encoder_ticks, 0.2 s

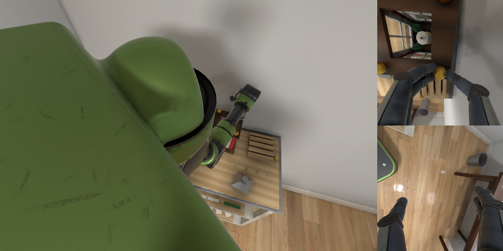R joints 21 -21 111 0 -105 0, 340 -316 111, 40 -15 -90, 85 -31 43, 126, tips 0 -75 146, 12 74 147, -12 74 147. L joints 31 23 76 -11 -63 -163, 577 539 209, -3 -2 -100, 69 72 -4, 17, tips 0 18 145, 12 -15 146, -12 -16 147. Torso joints 842. Base. Head 68 55. Camera 61 69 998, 22 54 -82, 93 -38 0
2282,1810,3310,2048,856,2043,126,0,-75,146,12,74,147,-12,74,147,2400,2314,2917,1927,1329,193,17,0,18,145,12,-15,146,-12,-16,147,842,0,0,2048,2818,2669

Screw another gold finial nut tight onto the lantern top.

2282,1810,3310,2048,856,2043,126,0,-75,146,12,74,147,-12,74,147,2400,2315,2916,1927,1330,193,19,0,20,145,12,-18,146,-12,-18,147,842,0,0,2048,2818,2669
